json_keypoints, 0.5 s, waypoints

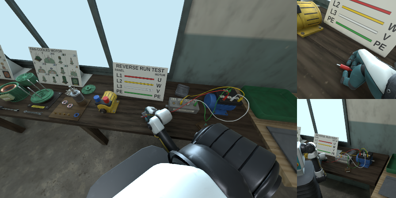R 378 -227 796, 17 35 -92, 91 -42 0, 8, tips 18 30 106, 18 64 108, 7 43 74, -10 40 66, -21 39 59. Base. Head -33 49. Camera 71 -45 1443, 52 -35 -78, -54 -84 2
{"arm": {"points": [357.7, -269.4, 906.4, 364.7, -221.0, 795.9, 390.5, -233.0, 795.9], "thumb": [17.9, 30.0, 106.1], "index": [17.6, 64.0, 107.5], "middle": [6.5, 43.0, 74.1], "ring": [-9.6, 40.4, 65.9], "little": [-21.1, 39.4, 59.3]}, "base": [0.0, 0.0, 0.000], "head": [-0.570, 0.856]}

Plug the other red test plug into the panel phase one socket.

{"arm": {"points": [358.0, -268.8, 903.4, 368.9, -222.0, 793.0, 387.0, -230.5, 793.0], "thumb": [17.3, 35.0, 106.7], "index": [18.4, 56.6, 108.4], "middle": [6.5, 43.5, 74.1], "ring": [-9.6, 40.4, 66.1], "little": [-20.9, 39.4, 59.3]}, "base": [0.0, 0.1, 0.001]}
